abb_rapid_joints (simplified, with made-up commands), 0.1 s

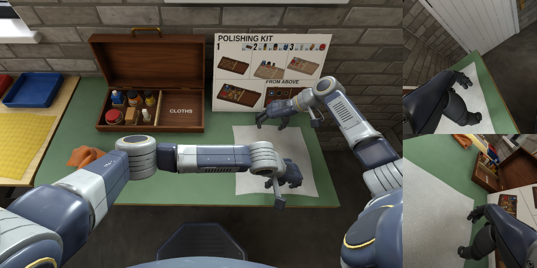R joints 51 55 -75 55 90 -75 -84, 525 -272 34, 0 0 -100, 20 98 0, 64, tips 15 7 124, 24 86 125, 7 87 125, -10 40 66, -22 39 59. L joints -19 48 -78 72 44 -50 5, 291 -261 35, 0 0 -100, -10 99 0, 64, tips 15 -7 124, 24 -86 126, 7 -87 125, -10 -40 66, -22 -38 60. Torso joints 630. Base. Head 0 59. Camera 102 -2 676, 52 0 -86, 0 -100 0
T_ROB_R: MoveAbsJ [51.3,55.0,-74.5,55.4,90.2,-75.2,-84.3], v10, fine, tool0;
T_ROB_R: g_MoveTo 64.1;
T_ROB_R: Set_thumb [15.2,7.2,124.2];
T_ROB_R: Set_index [23.8,85.9,125.1];
T_ROB_R: Set_middle [6.6,86.5,125.1];
T_ROB_R: Set_ring [-9.9,40.1,66.3];
T_ROB_R: Set_little [-21.5,39.4,59.2];
T_ROB_L: MoveAbsJ [-19.4,48.3,-77.9,71.7,43.8,-49.7,5.1], v10, fine, tool0;
T_ROB_L: g_MoveTo 64.3;
T_ROB_L: Set_thumb [14.9,-7.2,124.4];
T_ROB_L: Set_index [23.5,-86.1,125.5];
T_ROB_L: Set_middle [6.6,-87.0,125.4];
T_ROB_L: Set_ring [-9.6,-40.4,66.4];
T_ROB_L: Set_little [-21.6,-38.5,59.7];
Set_torso [630.1];
Set_base [0.0,0.0,0.0];
Set_head [0.0,58.7];

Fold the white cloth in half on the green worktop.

T_ROB_R: MoveAbsJ [51.3,55.0,-75.2,55.1,90.7,-74.6,-84.7], v30, fine, tool0;
T_ROB_R: g_MoveTo 61.5;
T_ROB_R: Set_thumb [15.3,10.0,124.2];
T_ROB_R: Set_index [23.8,83.0,125.1];
T_ROB_R: Set_middle [6.6,84.1,125.1];
T_ROB_R: Set_ring [-10.7,40.2,65.9];
T_ROB_R: Set_little [-21.4,39.5,59.2];
T_ROB_L: MoveAbsJ [-19.5,48.0,-78.1,71.2,43.7,-49.1,4.9], v20, fine, tool0;
T_ROB_L: g_MoveTo 62.1;
T_ROB_L: Set_thumb [14.9,-9.7,124.3];
T_ROB_L: Set_index [23.5,-84.3,125.5];
T_ROB_L: Set_middle [6.6,-84.3,125.4];
T_ROB_L: Set_ring [-9.6,-40.4,66.5];
T_ROB_L: Set_little [-21.4,-38.4,59.6];
Set_base [0.0,0.1,0.0];
